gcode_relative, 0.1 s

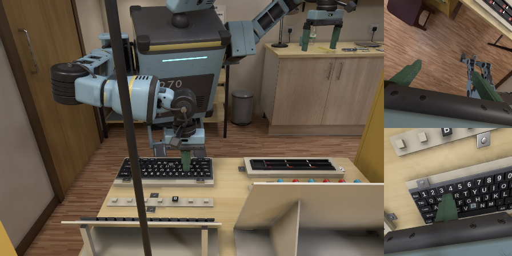R 476 -85 890, 0 0 -100, -30 -95 0, 0. L 303 466 1182, 0 0 -100, 0 -100 0, 110. Base. Camera 1113 -234 1357, -86 23 -46, 27 96 -2

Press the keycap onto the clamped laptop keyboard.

T1 G91 G1 X-0.7 Y-0.7 Z-3.0
